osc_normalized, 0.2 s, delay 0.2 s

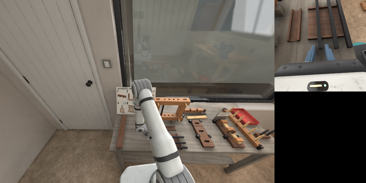R 404 -75 779, -8 -70 -71, -99 11 0, 28. Base. Camera 10 141 1613, 78 -8 -62, -10 -100 0

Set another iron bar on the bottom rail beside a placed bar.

[0.000, 0.000, 0.000, 0.000, 0.000, 0.000, 0.84, 0.000, 0.000, 0.000]
